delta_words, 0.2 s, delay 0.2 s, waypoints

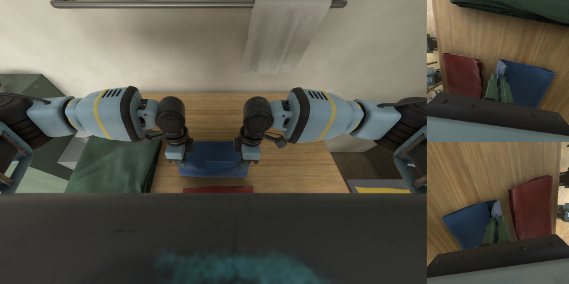R 108 469 212, -1 98 -18, -4 -18 -98, 4. L -109 470 213, -2 98 -19, 4 19 98, 5. Base. Head 0 57. Camera 1352, 0 84 54, 100 0 0

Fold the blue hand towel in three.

R right 1 down 13 away 46 tipnear 6 close 4 L right 2 down 13 away 45 tipnear 10 close 5 B500500500 E500499
